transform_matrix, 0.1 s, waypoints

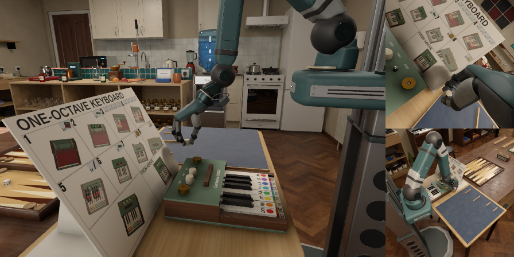R 452 178 94, 1 -3 -100, 90 43 0, 10, tips 14 33 124, 24 56 125, 6 60 125. Base. Camera 163 828 341, 37 -89 -28, -93 -38 -1
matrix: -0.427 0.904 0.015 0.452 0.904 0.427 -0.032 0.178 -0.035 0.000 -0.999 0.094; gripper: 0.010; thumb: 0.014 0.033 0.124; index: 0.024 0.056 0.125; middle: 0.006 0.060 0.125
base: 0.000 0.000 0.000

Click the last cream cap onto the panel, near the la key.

matrix: -0.527 0.850 0.008 0.394 0.850 0.527 -0.014 0.261 -0.016 0.000 -1.000 0.106; gripper: 0.000; thumb: 0.017 0.057 0.115; index: 0.022 0.045 0.121; middle: 0.005 0.048 0.120
base: 0.000 0.000 -0.001
